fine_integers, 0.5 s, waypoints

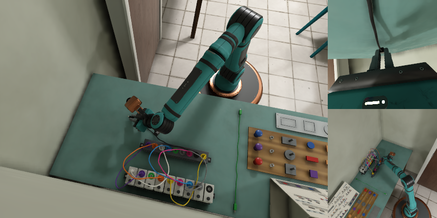R 808 -265 31, 11 -77 -63, 99 14 0, 12. Camera 1043 87 1002, -35 -23 -91, -59 81 2
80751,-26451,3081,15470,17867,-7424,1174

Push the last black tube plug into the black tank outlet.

78976,-17492,9672,8436,23271,-3087,0
